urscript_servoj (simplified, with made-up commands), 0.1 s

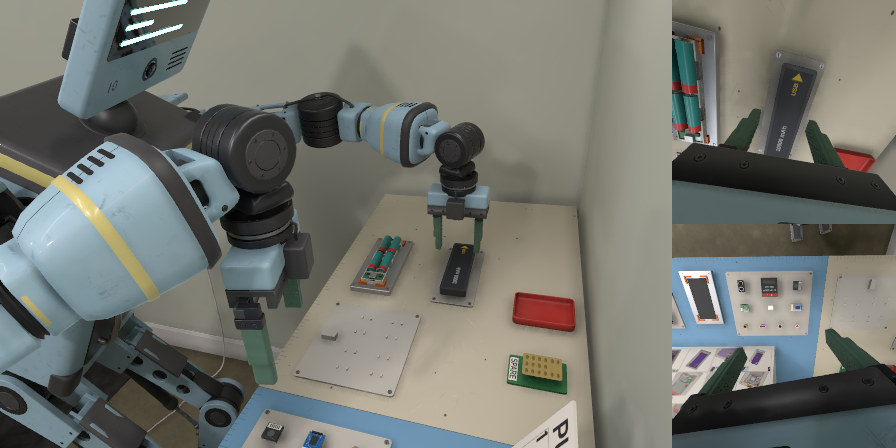R joints 147 59 -93 108 -71 104 -129, 459 -312 246, 0 0 -100, 0 100 0, 110. L joints 123 14 -99 47 98 -85 -71, 678 169 66, 0 -1 -100, 98 -22 0, 64. Torso joints 356. Camera 615 -711 590, -18 87 -47, 98 15 -10
right: servoj([2.5604, 1.0362, -1.6293, 1.8870, -1.2425, 1.8123, -2.2574])
right: rq_move(0)
left: servoj([2.1465, 0.2527, -1.7330, 0.8161, 1.7126, -1.4859, -1.2355])
left: rq_move(107)
set_torso([0.356])

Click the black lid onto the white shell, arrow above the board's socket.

left: servoj([2.1162, 0.2277, -1.7298, 0.7497, 1.6968, -1.4638, -1.2743])
